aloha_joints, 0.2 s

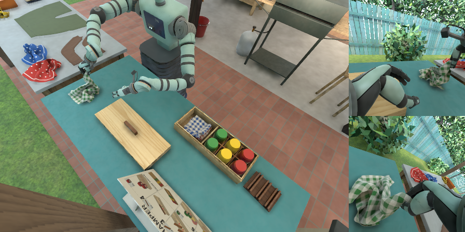R joints 102 21 -87 57 103 -115 151, 643 -59 899, 0 0 -100, 57 -82 -1, 0, tips 13 39 102, 18 48 104, 3 47 104. L joints 37 44 -14 97 88 -60 58, 590 170 890, 0 -79 -62, -100 0 0, 40, tips 13 -13 105, 18 -65 105, 4 -65 105. Torso joints 193. Base. Camera 883 836 1646, -44 -33 -83, -68 73 7
[0.645, 0.762, -0.249, 1.692, 1.528, -1.051, 1.006, 0.49, 0.013, -0.013, 0.105, 0.018, -0.065, 0.105, 0.004, -0.065, 0.105, 1.782, 0.367, -1.517, 0.991, 1.798, -2.002, 2.636, 0.00, 0.013, 0.039, 0.102, 0.018, 0.048, 0.104, 0.003, 0.047, 0.104, 0.193, 0.000, 0.000, 0.000]

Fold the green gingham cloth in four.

[0.623, 0.721, -0.267, 1.626, 1.519, -1.020, 0.931, 0.49, 0.013, -0.014, 0.105, 0.018, -0.065, 0.105, 0.004, -0.065, 0.105, 1.731, 0.328, -1.488, 0.924, 1.745, -1.982, 2.590, 0.00, 0.014, 0.043, 0.100, 0.017, 0.042, 0.102, 0.003, 0.046, 0.104, 0.212, 0.000, 0.000, 0.000]
